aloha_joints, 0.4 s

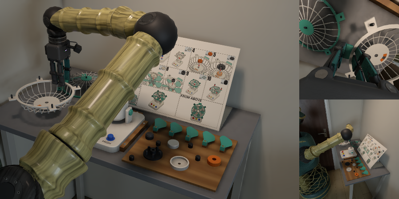R joints 122 23 68 97 -62 -79 -21, 723 30 924, 1 0 -100, -100 7 -1, 28. Torso joints 430. Camera -397 -620 1543, 84 23 -49, 28 -96 4
[2.128, 0.394, 1.188, 1.687, -1.079, -1.378, -0.359, 0.25, 0.430]

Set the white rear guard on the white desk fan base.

[2.201, 0.486, 1.199, 1.666, -1.023, -1.481, -0.427, 0.15, 0.428]
